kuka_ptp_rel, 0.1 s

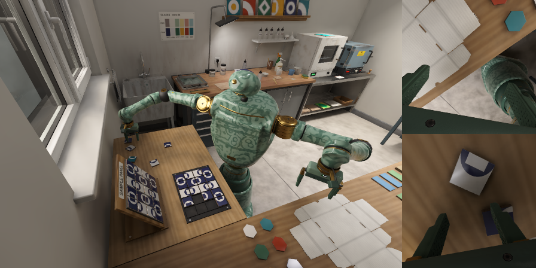R joints 39 91 -45 70 123 -91 -34, 355 -680 44, 0 1 -100, 64 -76 0, 61. L joints 95 89 -62 121 159 -143 90, 345 425 230, 0 0 -100, 0 -100 0, 110. Torso joints 293. Base. Camera 993 249 847, -70 -40 -59, -51 86 2

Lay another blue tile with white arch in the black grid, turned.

R: PTP_REL {A1 3.13, A2 -4.08, A3 1.75, A4 -7.92, A5 -2.80, A6 -3.57, A7 -3.04}
L: PTP_REL {A1 -0.01, A2 0.02, A3 -0.01, A4 -0.03, A5 -0.04, A6 0.04, A7 -0.08}
